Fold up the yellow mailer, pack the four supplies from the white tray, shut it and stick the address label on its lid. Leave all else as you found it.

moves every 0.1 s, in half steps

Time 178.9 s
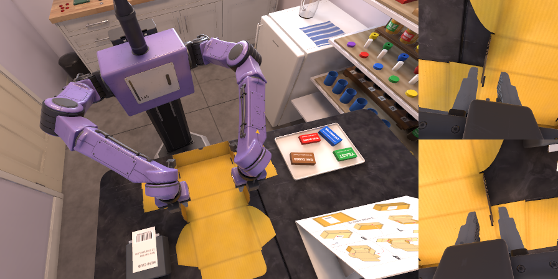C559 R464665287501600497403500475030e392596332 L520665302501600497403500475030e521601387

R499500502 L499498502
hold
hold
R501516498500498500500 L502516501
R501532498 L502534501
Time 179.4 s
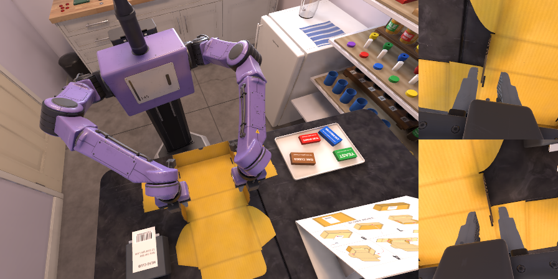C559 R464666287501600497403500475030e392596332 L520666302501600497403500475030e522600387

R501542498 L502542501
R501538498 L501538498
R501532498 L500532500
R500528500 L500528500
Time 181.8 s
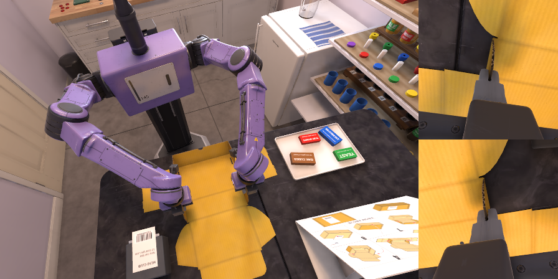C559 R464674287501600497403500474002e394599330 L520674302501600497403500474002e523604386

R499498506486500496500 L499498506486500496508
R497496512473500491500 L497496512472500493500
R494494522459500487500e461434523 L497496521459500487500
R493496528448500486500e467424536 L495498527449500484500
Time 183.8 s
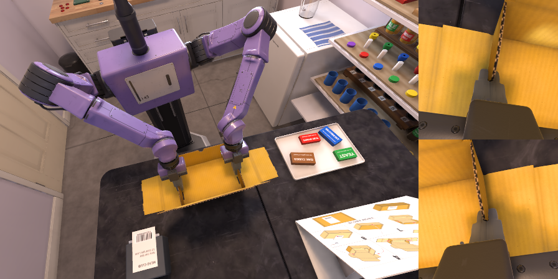C559 R459682306510592461403500474003e390578344 L515682322510592462403500474003e535588410

hold
hold
hold
R500504500502500501523 L501504498502500501490
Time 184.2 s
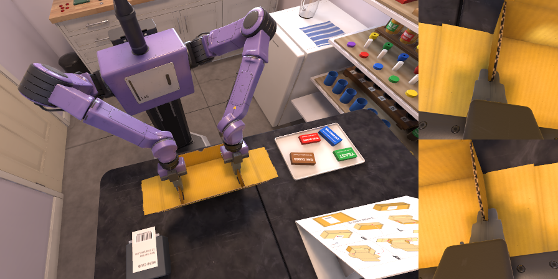C559 R459682307510592462403500474003e390578344 L515682322510592462403500474003e535588410

Re496506491
hold
hold
hold
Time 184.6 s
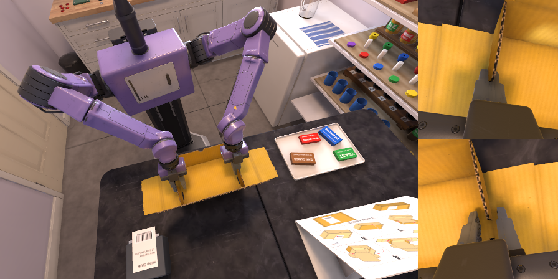C559 R459682307510592463403500474026e389579343 L515682322510592463403500474002e535588410

hold
R500494500
R499462506
R496424511502502501540
R495406513503508499540
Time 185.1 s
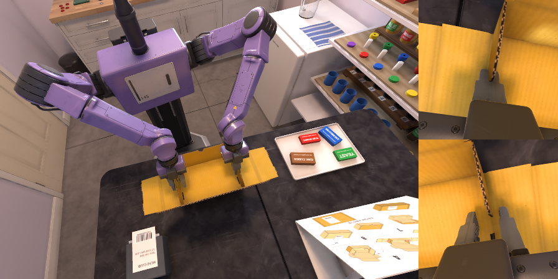C559 R458677308510592463403500474047e387577344 L515682322510592463403500474002e535588410

R494410510505518499540e465470524
R496440507510538494526e489482519
R496466502516558493500e510492515
R496486502518570492500e524496514
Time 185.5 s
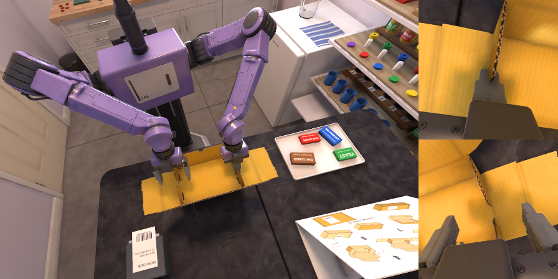C559 R457665309506594466400504493092e384572348 L515682322510592462403500474002e535588410

R497492501520574493500e528498512
R497494501518574492500e526500511
R497494501518574492500
R497496501519574491500
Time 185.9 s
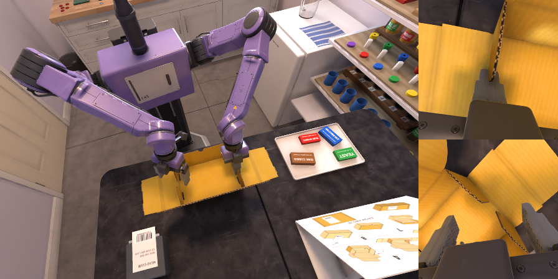C559 R457663310498597476407507537092e388572350 L515682322510592462403500474002e535588410

R497494501519574491500
R499496502519574491500e514506499
R500496500518574492500
R502498501520574493500
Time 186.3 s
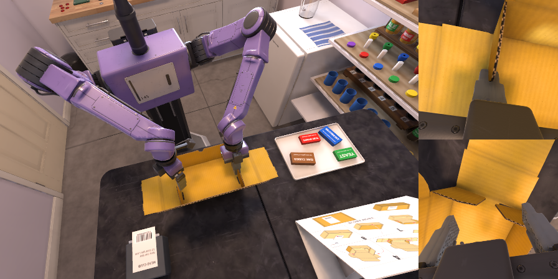C559 R457662310496599489433505574092e391573351 L515682322510592462403500474002e535588410

R502500501518572492500
R502510501517562491500e505508491
R500520500513550494500e503510488
R499532497509530496500
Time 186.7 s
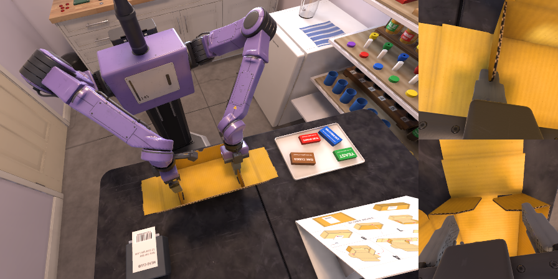C559 R457664310498600501466499594092e392574350 L515682322510592462403500474002e535588410

R501536498
R500528500
hold
R500512500500500500500
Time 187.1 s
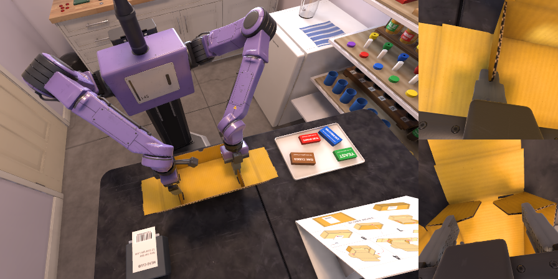C559 R457667310499600503473497596092e393575348 L515682322510592462403500474002e535588410

R499516497498500499493 L501504498502500501524
R500520496
R500522496496500500485
R500524496
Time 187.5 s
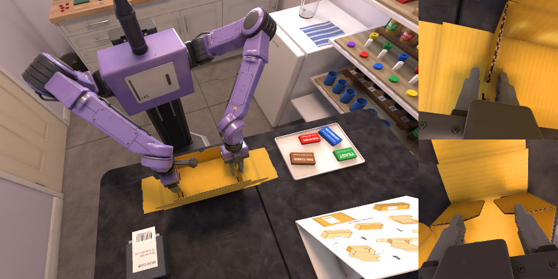C559 R457668310500600502473499596070e393576348 L515682322510592463403500474026e535589410

R500522496496500500488 L501494498
R500524496496500500500 L499458506
R500522496496498500492 L496416514
R499524497497498501500 L499386522e504464565
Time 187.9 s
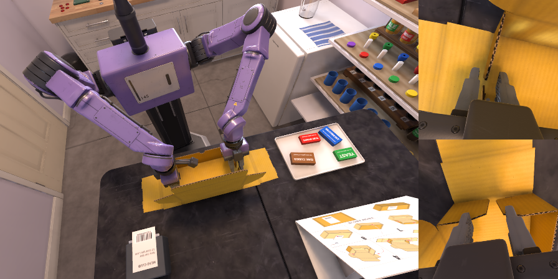C559 R457669309501600498473502596048e394575349 L515679323510592463403500474026e535586413

R499522497 L512384523e509472568
L552418519e522496562
L593460511503500499474e532520551
L623500505508500502500e539538532
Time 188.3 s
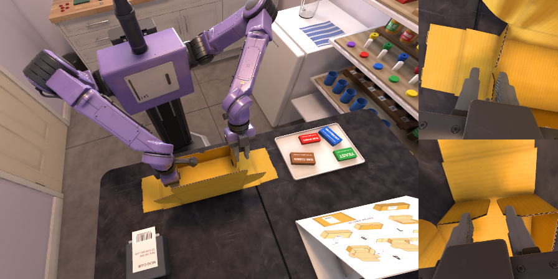C559 R457669309502600496473504596047e394575350 L521660327510592463403500474014e538584424

R498522499503500502497 L630526504514500504500e535546511
L625546504525500508500e526546480
L617562506538498511500e513546450
L611572505546498513500e503550423
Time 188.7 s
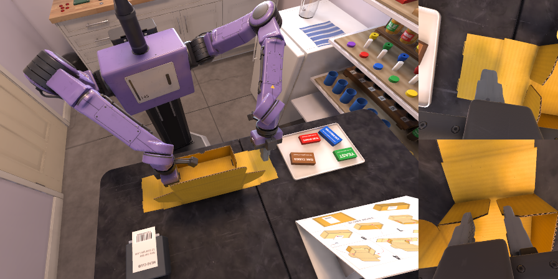C559 R457670309502600497473504596043e394575350 L543666328506597475403499474000e543592422

L604576505546498513500e494556411
L581576504536498510500e494556423
R499520497502498501503 L556574500525498505500e495552441
L529570498
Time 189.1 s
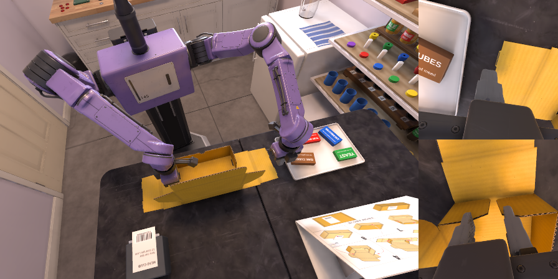C559 R457670309502600497473504596043e394575350 L558679329500600498404499473000e542602409

L512566495
R498520499 L505546496
hold
hold
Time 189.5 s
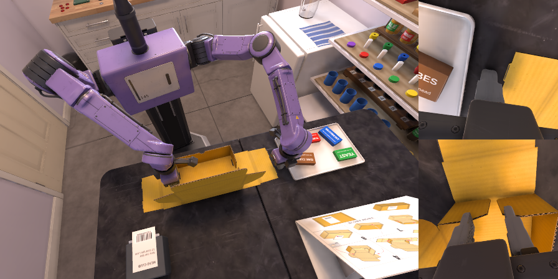C559 R457669309502600496473504596045e394574350 L559687329500600500404500473000e542605406

hold
hold
hold
R499522497501500503500 L500502496500506500500
R499522497497500501496 L501500494500508500500
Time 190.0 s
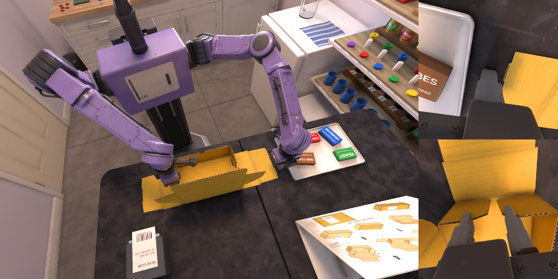C559 R457670309502600496473505596044e394574350 L559687329500600500403500474000e542605406

R500524496495500501500 L502500485500508500500
R500522496496498500500 L502500476
R500522496497498501500 L495502474
L487504479
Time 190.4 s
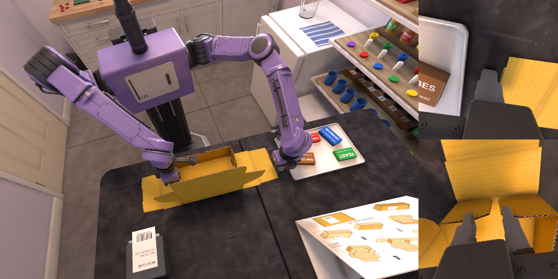C559 R457670309503600492473509596039e395573351 L559687326500600499403500477000e541606404

L482504487
L483504490
L486504492
L489504491
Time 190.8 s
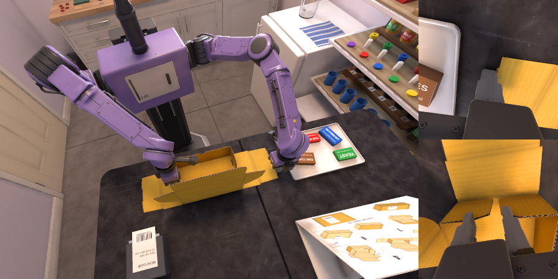C559 R458670309502600491473509596039e395573352 L557687326501600499403501476000e540606403

L489500491
L488496493
L486490492
L488484493
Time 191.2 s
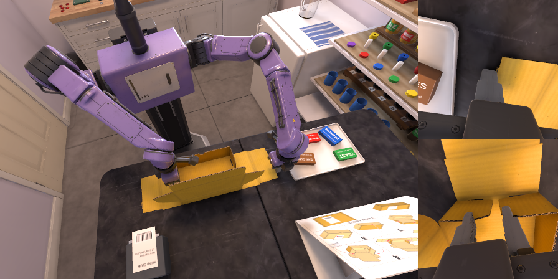C559 R458670309503600491473509596039e395573352 L556686326501600500403501476000e540605403

L486478492
L484474491
L480470491
L475466488
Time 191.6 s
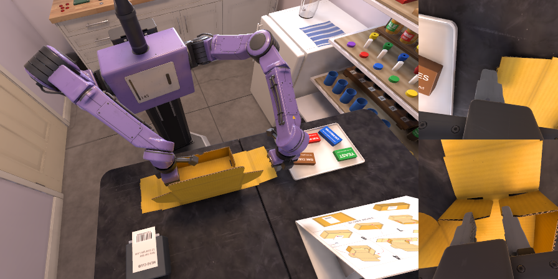C559 R458670309503600491473509596039e395573352 L555681325501600500403501476000e539603404

L470462487
L464460486e494484503
L458462485
L455468483
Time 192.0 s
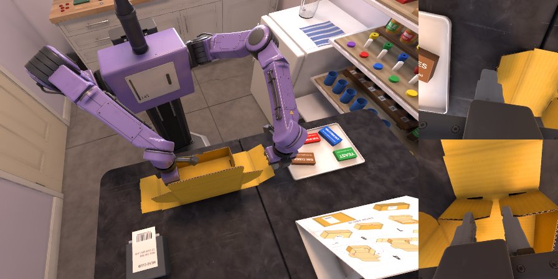C559 R458670309503600491473509596039e395573352 L551675324501600500403501476000e538599404

L461478484
L477492489
L516514500
L552536510
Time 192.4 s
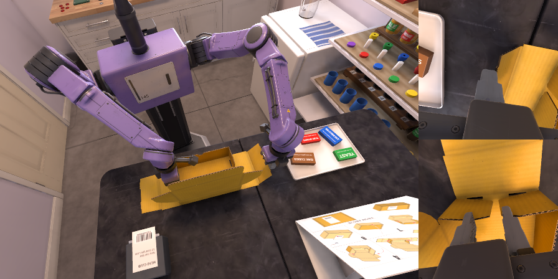C559 R458670309503600491473509596039e395574352 L548672324501600499403501477000e537598404

L566566513
L558584511501500503500
L536568505
L518538501
